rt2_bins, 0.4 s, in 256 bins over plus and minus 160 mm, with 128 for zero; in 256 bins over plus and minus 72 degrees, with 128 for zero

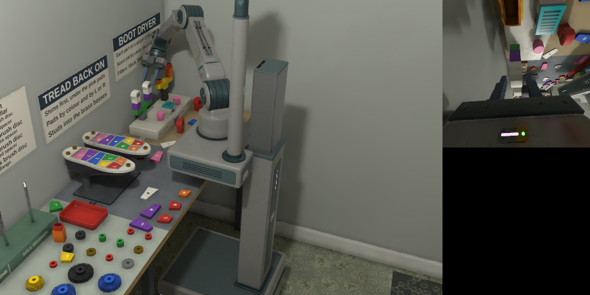R 526 -264 214, -3 63 -77, -100 -7 -2, 40. Base. Camera -612 1588 1174, 32 -79 -52, -92 -39 3

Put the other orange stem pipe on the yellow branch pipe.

0 120 174 155 128 128 128 152 128 128 128
